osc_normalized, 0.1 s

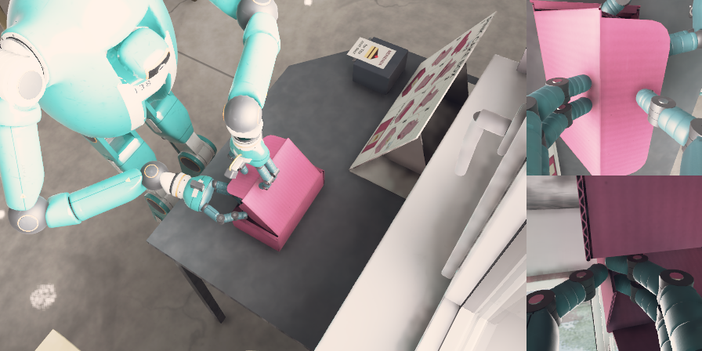R 482 -148 94, 97 18 -16, -18 98 1, 0, tips 0 -14 146, 12 0 144, -12 4 147. L 486 -88 168, -3 0 -100, -100 4 3, 40, tips 0 29 145, 12 -28 147, -12 -28 147. Base. Camera 916 -529 1185, -35 38 -86, 84 53 -11

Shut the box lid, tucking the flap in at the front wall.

[-0.011, -0.001, -0.001, 0.000, 0.000, 0.000, 0.82, 0.000, -0.024, 0.000, 0.000, 0.042, 0.005, 0.000, 0.034, -0.001, 0.000, 0.000, 0.000, 0.000, 0.000, 0.000, 0.37, 0.000, 0.000, 0.000, 0.000, 0.000, 0.000, 0.000, 0.000, 0.000, 0.000, 0.000, 0.000]
